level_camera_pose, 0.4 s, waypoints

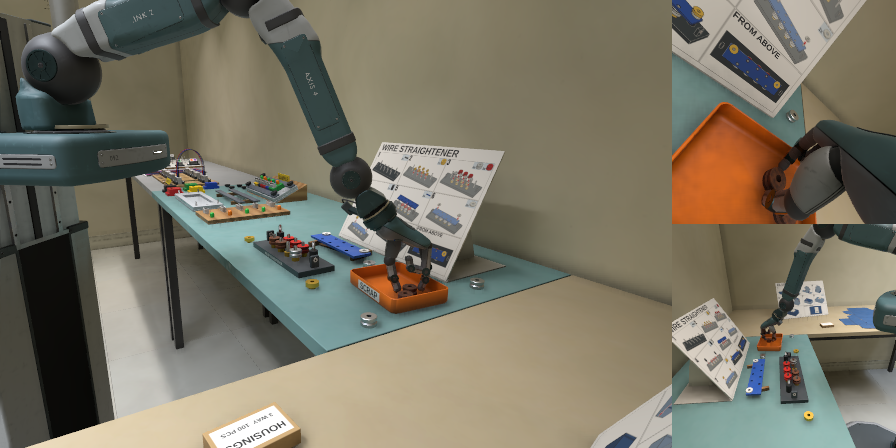R 140 308 767, 2 99 -11, 99 0 14, 18, tips 15 24 124, 15 70 125, 7 44 67. Base. Camera 331, 0 24 97, 100 0 0
R535577442502599489599500514018t500500500i500500500m500500500 B500500500

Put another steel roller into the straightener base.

R533563445502599489599500515024t500494500i500504500m500499506
